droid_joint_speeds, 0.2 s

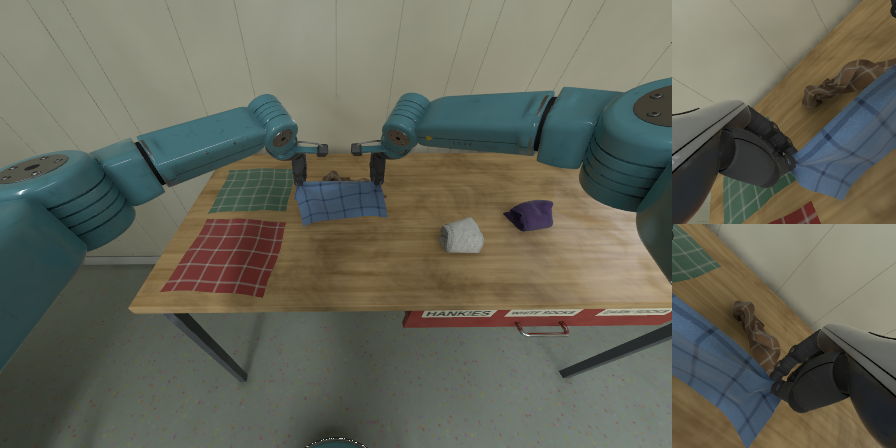R joints 112 15 -116 66 -102 52 -120, 686 -107 958, 0 0 -100, 100 0 0, 0, tips 15 47 121, 23 57 125, 3 54 124. L joints 96 17 -86 66 57 -68 55, 684 93 957, 0 -1 -100, -100 -1 0, 0, tips 15 -49 121, 22 -58 126, 5 -53 124. Torso joints 264. Base. Head 0 45. Camera 167 0 1321, 71 0 -71, 0 -100 0

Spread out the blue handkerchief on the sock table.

[0.03, 0.09, -0.08, 0.30, -0.21, -0.05, 0.30, 1.00, 0.000, 0.000, 0.000, 0.000, 0.000, 0.000, 0.000, 0.000, 0.000, -0.06, 0.10, -0.04, 0.26, -0.13, -0.01, 0.19, 1.00, 0.000, 0.000, 0.000, 0.000, 0.000, 0.000, 0.000, 0.000, 0.000, 0.000, 0.000, 0.000, 0.00, 0.00, 0.00]
